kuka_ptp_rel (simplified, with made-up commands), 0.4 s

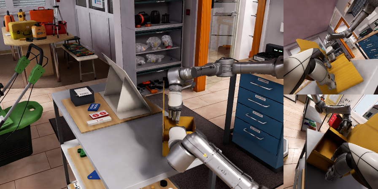R joints 62 50 -52 97 99 -68 -35, 658 -134 43, 1 0 -100, 6 100 0, 0, tips 18 39 120, 20 60 121, 7 49 67, -11 46 60. L joints 37 35 -16 95 108 -67 -48, 645 90 72, 2 -65 -76, -11 75 -65, 10, tips 17 -32 122, 18 -70 124, 7 -47 81, -11 -44 71. Torso joints 664. Base. Camera 664 1046 692, 13 -91 -39, -99 -13 -2

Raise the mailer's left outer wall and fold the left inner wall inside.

L: PTP_REL {A1 5.17, A2 2.34, A3 -7.71, A4 2.53, A5 -9.34, A6 -1.06, A7 8.41}
L: GRIP(11.8)
L: SET_thumb({thumb_x 0.1, thumb_y 1.2, thumb_z 0.0})
L: SET_index({index_x 0.5, index_y -1.4, index_z -0.3})
